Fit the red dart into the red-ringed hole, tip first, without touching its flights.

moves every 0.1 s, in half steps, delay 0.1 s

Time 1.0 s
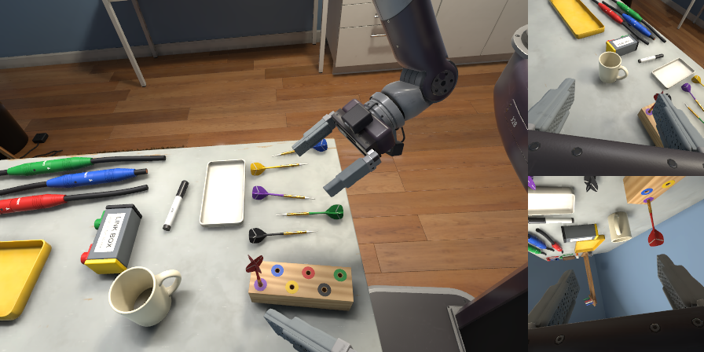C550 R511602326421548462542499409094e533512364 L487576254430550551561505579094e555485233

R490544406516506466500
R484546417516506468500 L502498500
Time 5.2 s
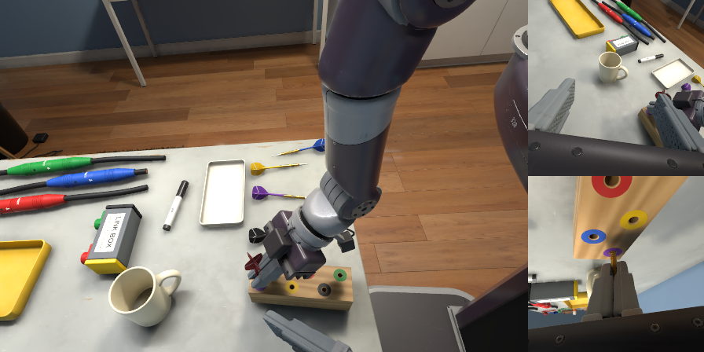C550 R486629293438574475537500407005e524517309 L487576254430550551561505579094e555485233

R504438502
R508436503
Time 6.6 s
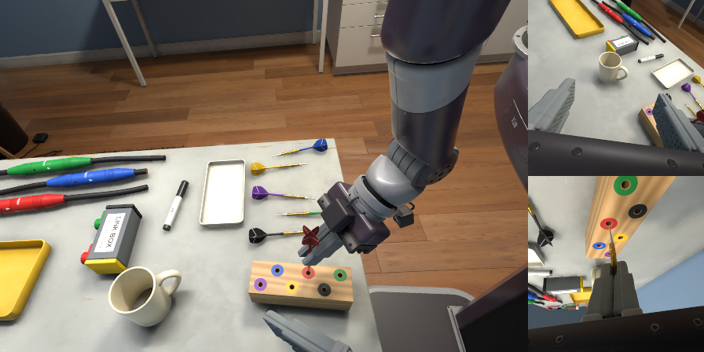C550 R507619298438574476537500407005e532508307 L487576254430550551561505579094e555485233

hold
hold
R502502500
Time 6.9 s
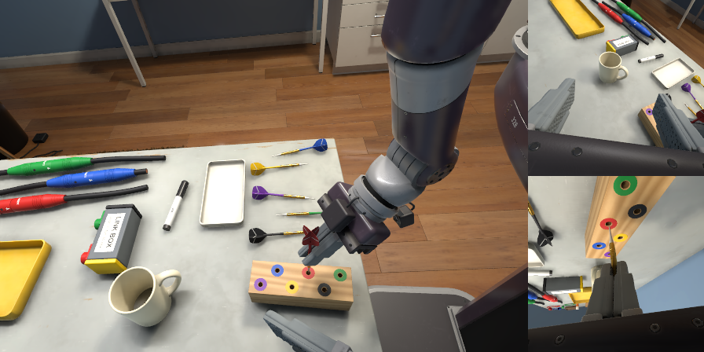C550 R507619297438574476537500407005e532508306 L487576254430550551561505579094e555485233

R502508500
R500518502
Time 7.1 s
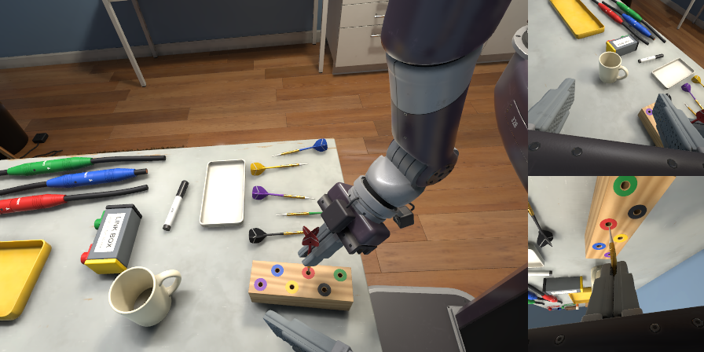C550 R507620297438574476537500407005e532508306 L487576254430550551561505579094e555485233

R500526502
R502534502
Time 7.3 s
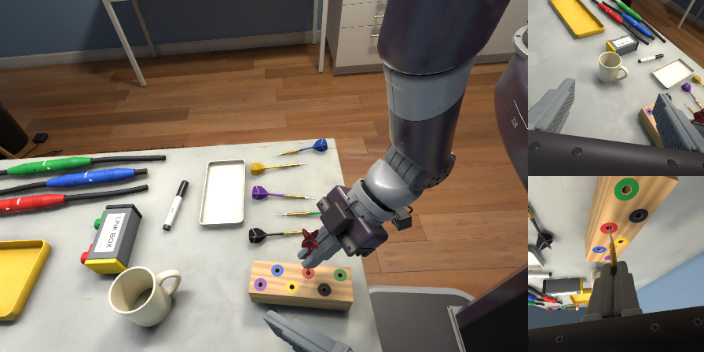C550 R507622297438574475537500407005e531510306 L487576254430550551561505579094e555485233

R502538500
R502534500
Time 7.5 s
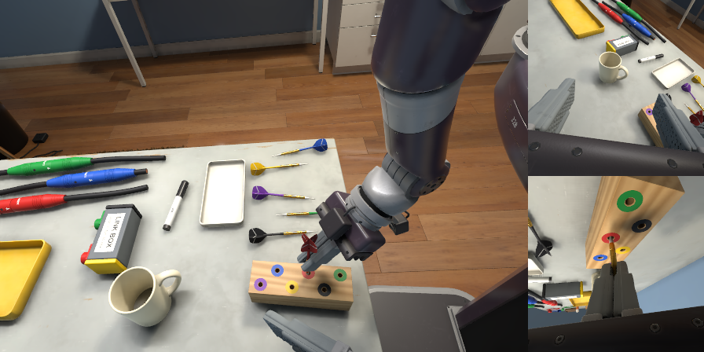C550 R507626297438574475537500407005e530514306 L487576254430550551561505579094e555485233

R502528500
R502520500
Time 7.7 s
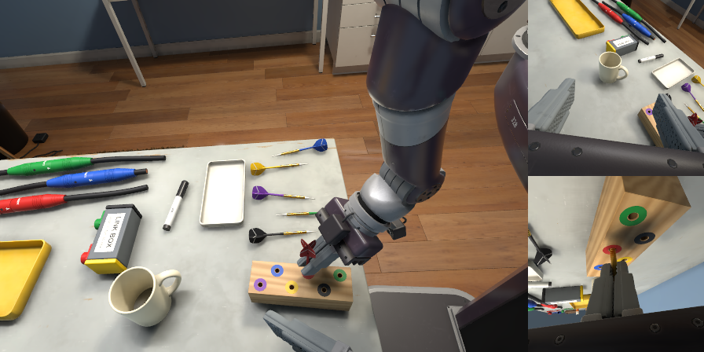C550 R507630297438574476537500407006e530518306 L487576254430550551561505579094e555485233

R502512500
hold
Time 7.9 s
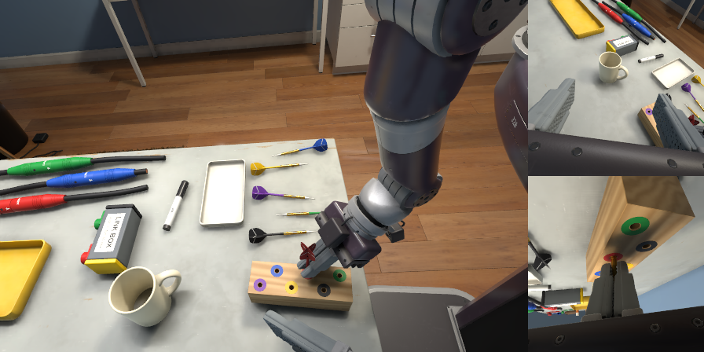C550 R507632297438574475537500407006e529520305 L487576254430550551561505579094e555485233

hold
R502502502
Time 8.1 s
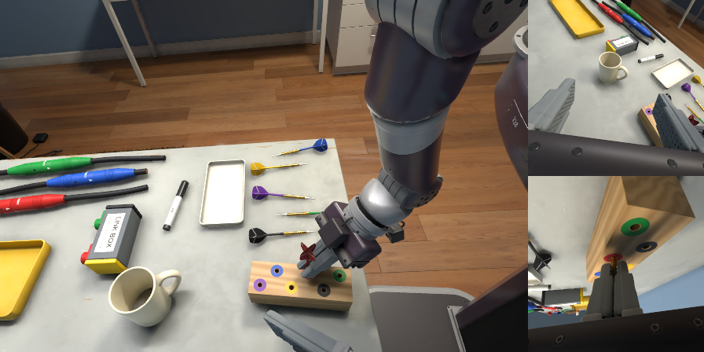C550 R507632297437574476537500407006e529521305 L487576254430550551561505579094e555485233

hold
R502502502500500500539
hold
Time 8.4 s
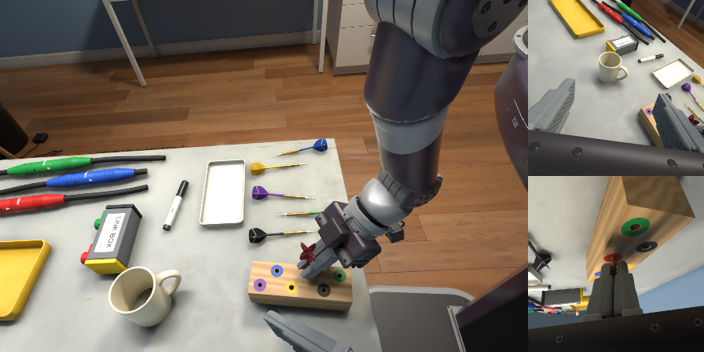C550 R507632297437574475537500407006e529521306 L487576254430550551561505579094e555485233

hold
hold
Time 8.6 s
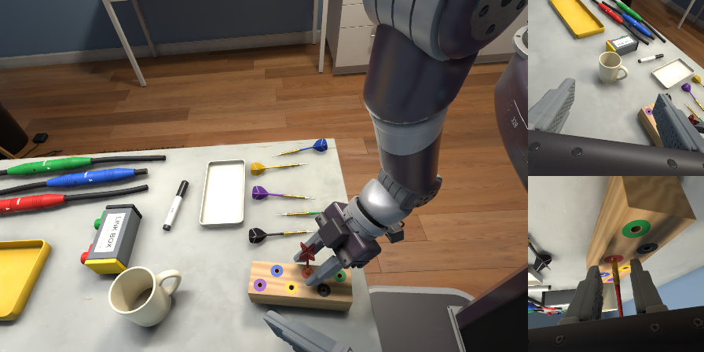C550 R507632297437574475537500407045e529521306 L487576254430550551561505579094e555485233

R504496500500500500509
R508492503
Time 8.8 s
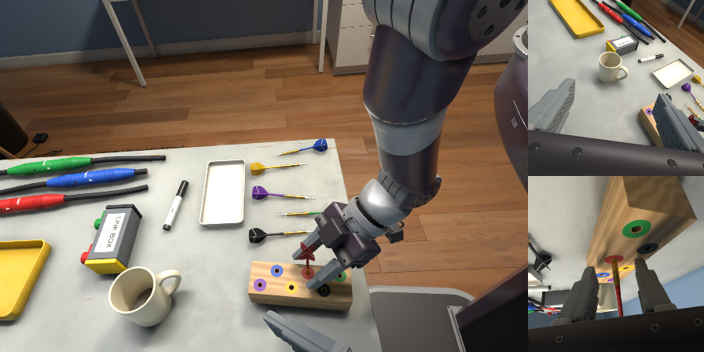C550 R507632297438574475537500407045e529521306 L487576254430550551561505579094e555485233

R513484506500500500521
R523468509
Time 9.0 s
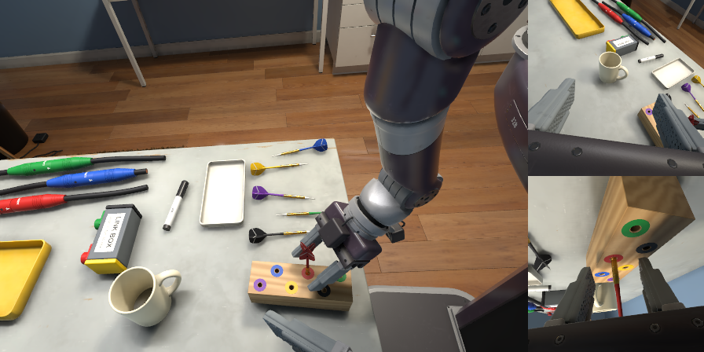C550 R507631298438574475537500407054e530521305 L487576254430550551561505579094e555485233

R531452512500500500516e504462499 Le502500500
R531432512
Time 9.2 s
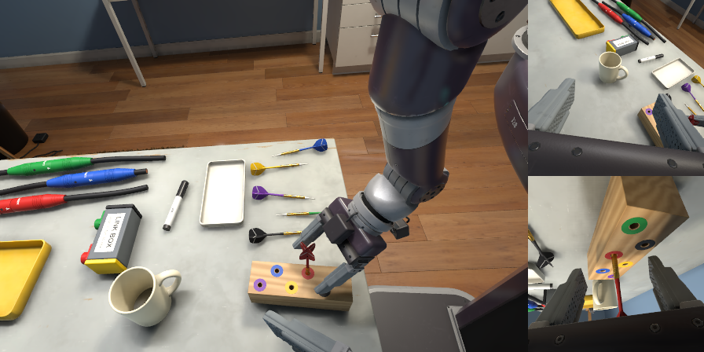C550 R509630298438574476537500407075e530518305 L487576254430550551561505579094e555485233

R527416511498500500503
R519402508
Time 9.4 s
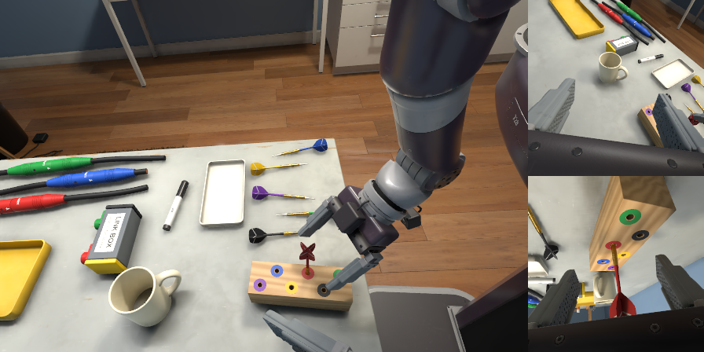C550 R512622300438574476537500407091e531512305 L487576254430550552561505579094e555485233

R511396505500500502500
R504404502
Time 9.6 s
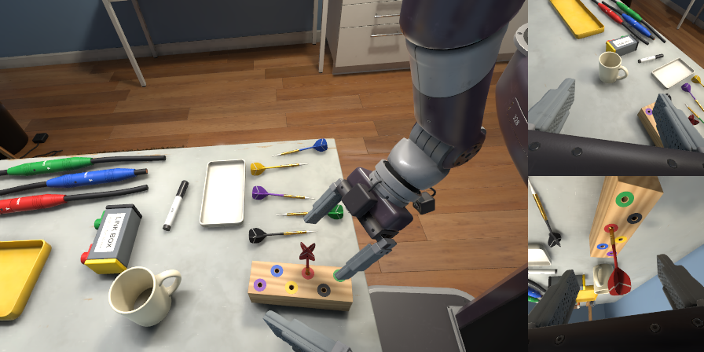C550 R514612300438574475537500407094e534502307 L487576254430550552561505579094e555485233

R502416502
R500440502
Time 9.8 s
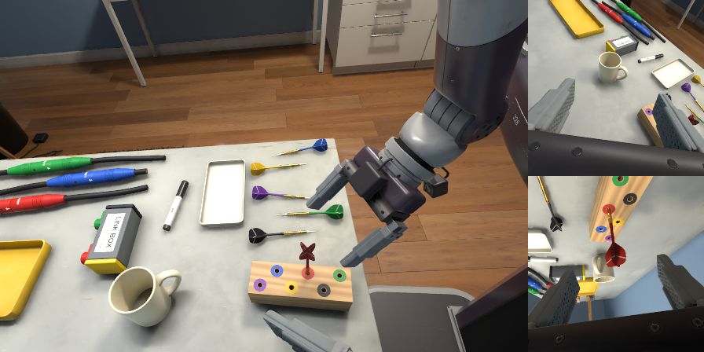C550 R515602301438574475537500407094e538491309 L487576254430550552561505579094e555485233

R500462500
R500482500
